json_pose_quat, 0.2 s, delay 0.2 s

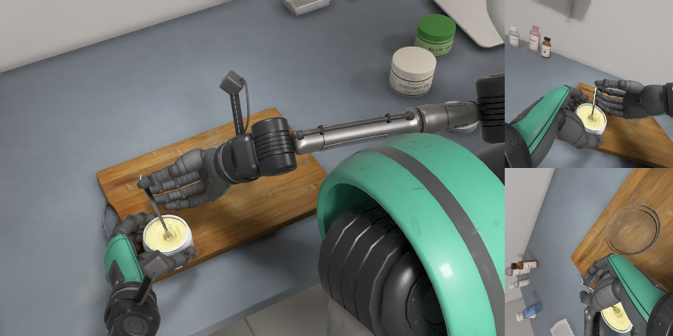R 489 308 850, 26 94 -23, 56 -34 -75, 22, tips 15 28 124, 21 66 125, 4 65 125, -13 66 122, -27 68 109. L 412 317 813, 43 -75 -50, -89 -43 -12, 65, tips 15 -6 125, 21 -85 125, 4 -86 126, -12 -83 122, -27 -82 109. Camera -143 425 1570, 61 -27 -75, -45 -89 -3
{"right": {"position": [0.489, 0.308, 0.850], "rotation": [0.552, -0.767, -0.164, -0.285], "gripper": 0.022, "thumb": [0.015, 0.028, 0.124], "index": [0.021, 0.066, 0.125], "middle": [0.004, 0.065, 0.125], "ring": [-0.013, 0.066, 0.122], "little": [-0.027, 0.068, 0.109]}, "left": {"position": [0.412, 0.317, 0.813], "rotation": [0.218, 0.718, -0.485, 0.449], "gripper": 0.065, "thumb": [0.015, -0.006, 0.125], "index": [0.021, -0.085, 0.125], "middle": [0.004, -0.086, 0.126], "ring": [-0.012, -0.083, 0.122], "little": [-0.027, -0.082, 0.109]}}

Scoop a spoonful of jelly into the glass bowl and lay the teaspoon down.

{"right": {"position": [0.491, 0.310, 0.850], "rotation": [0.565, -0.756, -0.164, -0.286]}, "left": {"gripper": 0.050, "thumb": [0.015, -0.015, 0.125], "index": [0.021, -0.080, 0.125], "middle": [0.004, -0.085, 0.125], "ring": [-0.012, -0.081, 0.122]}}
